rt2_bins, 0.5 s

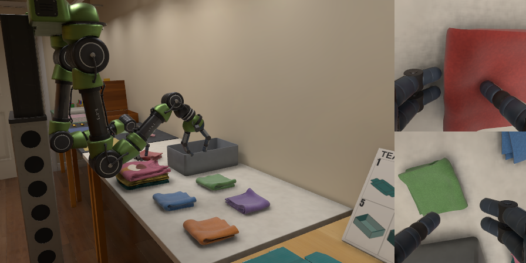R 493 -212 173, 14 0 -99, -97 18 -14, 43, tips 0 -31 145, 12 29 147, -12 30 147. L 426 318 26, 14 9 -99, 84 52 17, 42, tips 0 30 145, 12 -29 147, -12 -29 147. Base. Camera -128 -1389 538, 46 86 -21, 88 -47 -3

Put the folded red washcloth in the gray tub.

0 128 128 128 128 128 128 167 128 128 128 128 128 128 128 128 128 128 128 123 128 128 128 171 128 128 128 128 128 128 128 128 128 128 128 128
